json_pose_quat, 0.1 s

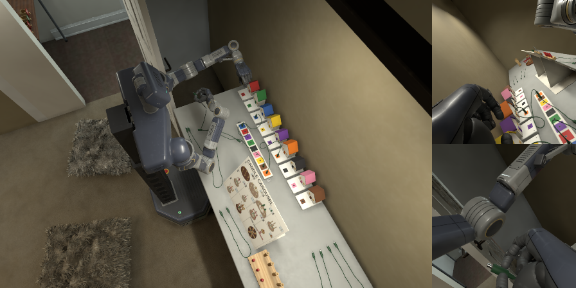R 280 218 312, -73 58 -35, 64 77 -4, 1, tips 18 34 107, 19 56 108, 7 45 62, -10 43 56, -22 42 51. L 580 187 282, 0 -50 -87, -1 87 -50, 12, tips 18 -28 106, 18 -65 107, 7 -44 75, -10 -41 66, -21 -39 59. Base. Camera 79 -742 1607, 14 43 -89, 93 -37 -3
{"right": {"position": [0.280, 0.218, 0.312], "rotation": [0.541, -0.289, -0.770, -0.176], "gripper": 0.001, "thumb": [0.018, 0.034, 0.107], "index": [0.019, 0.056, 0.108], "middle": [0.007, 0.045, 0.062], "ring": [-0.010, 0.043, 0.056], "little": [-0.022, 0.042, 0.051]}, "left": {"position": [0.580, 0.187, 0.282], "rotation": [0.000, 0.006, -0.966, 0.259], "gripper": 0.012, "thumb": [0.018, -0.028, 0.106], "index": [0.018, -0.065, 0.107], "middle": [0.007, -0.044, 0.075], "ring": [-0.010, -0.041, 0.066], "little": [-0.021, -0.039, 0.059]}, "base": [0.000, 0.000, 0.000]}

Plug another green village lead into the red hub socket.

{"right": {"position": [0.292, 0.201, 0.373], "rotation": [0.584, -0.229, -0.761, -0.166], "gripper": 0.000, "thumb": [0.019, 0.043, 0.102], "index": [0.020, 0.047, 0.103], "little": [-0.021, 0.042, 0.051]}, "left": {"position": [0.579, 0.187, 0.283], "thumb": [0.018, -0.027, 0.106], "middle": [0.007, -0.044, 0.074], "ring": [-0.011, -0.040, 0.066], "little": [-0.022, -0.039, 0.060]}}
